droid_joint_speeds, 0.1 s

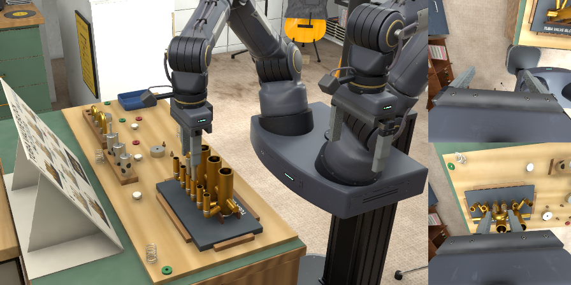R joints -36 53 10 63 -23 80 50, 478 116 1028, 0 0 -100, 0 -100 0, 36. L joints 1 -17 -12 106 -23 86 -12, 266 377 1124, 0 0 -100, 0 -100 0, 110. Torso joints 513. Base. Camera 856 996 1583, -39 -79 -48, -90 44 1

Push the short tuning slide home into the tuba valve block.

[0.00, 0.02, -0.01, 0.02, 0.00, -0.05, 0.01, 1.00, 0.00, 0.00, 0.00, 0.00, 0.00, 0.00, 0.00, 0.00, 0.000, 0.000, 0.000, 0.00]
